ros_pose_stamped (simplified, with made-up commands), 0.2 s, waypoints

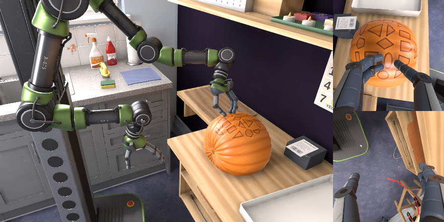R 258 -204 67, 30 -6 -95, 94 -14 31, 126, tips 0 -75 146, 12 74 147, -12 74 147. L 637 -100 213, 24 -47 -85, -96 -26 -13, 22, tips 0 21 146, 12 -19 147, -12 -17 145. Base. Camera 241 -981 778, 12 85 -52, 99 -15 -1
right_pose: {position: {x: 0.2578, y: -0.2041, z: 0.0667}, orientation: {x: 0.749, y: 0.644, z: 0.097, w: 0.124}}
right_gripper: {position: 0.1261}
right_thumb: {thumb_x: 0.0000, thumb_y: -0.0749, thumb_z: 0.1456}
right_index: {index_x: 0.0115, index_y: 0.0737, index_z: 0.1467}
right_middle: {middle_x: -0.0115, middle_y: 0.0737, middle_z: 0.1467}
left_pose: {position: {x: 0.6371, y: -0.1002, z: 0.2130}, orientation: {x: 0.754, y: -0.597, z: 0.249, w: 0.113}}
left_gripper: {position: 0.0219}
left_thumb: {thumb_x: 0.0000, thumb_y: 0.0210, thumb_z: 0.1457}
left_index: {index_x: 0.0115, index_y: -0.0191, index_z: 0.1466}
left_middle: {middle_x: -0.0115, middle_y: -0.0169, middle_z: 0.1452}
base: {forward: 0.0000, left: 0.0000, turn_left: 0.000}

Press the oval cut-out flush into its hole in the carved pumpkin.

right_pose: {position: {x: 0.2580, y: -0.2042, z: 0.0666}, orientation: {x: 0.749, y: 0.644, z: 0.097, w: 0.124}}
right_index: {index_x: 0.0115, index_y: 0.0736, index_z: 0.1468}
right_middle: {middle_x: -0.0115, middle_y: 0.0736, middle_z: 0.1468}
left_pose: {position: {x: 0.6336, y: -0.0985, z: 0.2240}, orientation: {x: 0.754, y: -0.597, z: 0.249, w: 0.113}}
left_gripper: {position: 0.0239}
left_thumb: {thumb_x: 0.0000, thumb_y: 0.0211, thumb_z: 0.1457}
left_index: {index_x: 0.0115, index_y: -0.0194, index_z: 0.1466}
left_middle: {middle_x: -0.0115, middle_y: -0.0206, middle_z: 0.1461}
base: {forward: -0.0001, left: 0.0000, turn_left: 0.000}
